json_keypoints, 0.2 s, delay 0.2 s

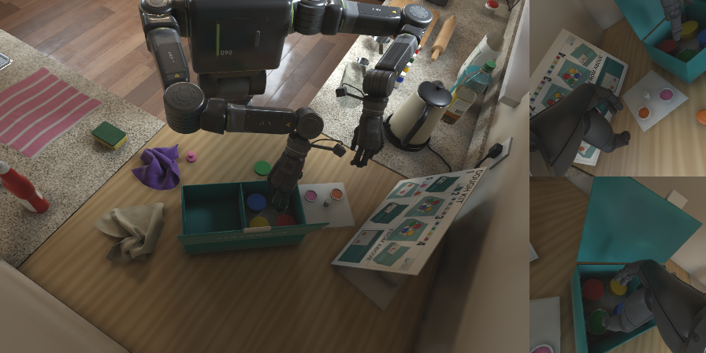R 510 65 142, 7 6 -100, 75 -66 1, 65, tips 15 7 124, 24 87 126, 7 87 126, -10 40 66, -21 39 60. L 412 304 162, 0 0 -100, -98 22 0, 39, tips 15 -20 124, 24 -74 125, 6 -74 125, -10 -40 66, -21 -39 60. Base. Camera 926 -199 988, -49 22 -85, 22 97 12
{"right": {"points": [501.8, 57.6, 261.7, 477.8, 93.4, 141.9, 541.4, 37.2, 142.5], "thumb": [15.1, 7.0, 124.3], "index": [23.9, 87.3, 125.7], "middle": [6.6, 86.6, 125.6], "ring": [-9.7, 40.2, 66.3], "little": [-21.3, 38.8, 59.8]}, "left": {"points": [411.9, 304.1, 282.4, 383.1, 310.5, 162.4, 441.2, 297.7, 162.5], "thumb": [15.1, -19.7, 124.0], "index": [23.9, -74.1, 125.1], "middle": [6.1, -74.3, 125.1], "ring": [-10.0, -40.4, 66.1], "little": [-21.5, -39.1, 59.8]}, "base": [0.0, 0.0, 0.000]}

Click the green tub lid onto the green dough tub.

{"right": {"points": [449.5, 51.9, 262.5, 414.0, 79.5, 142.8, 494.0, 43.2, 143.0], "thumb": [15.1, 5.3, 124.3], "index": [23.8, 87.7, 125.7], "middle": [6.6, 88.2, 125.6], "ring": [-9.7, 40.2, 66.4], "little": [-21.1, 38.8, 59.8]}, "left": {"points": [411.8, 304.4, 283.0, 383.3, 310.8, 162.9, 441.4, 298.0, 163.1], "thumb": [15.3, -19.4, 123.9], "index": [24.4, -74.5, 125.1], "middle": [6.1, -74.4, 125.0], "ring": [-10.0, -40.7, 66.0], "little": [-21.2, -39.1, 59.8]}}
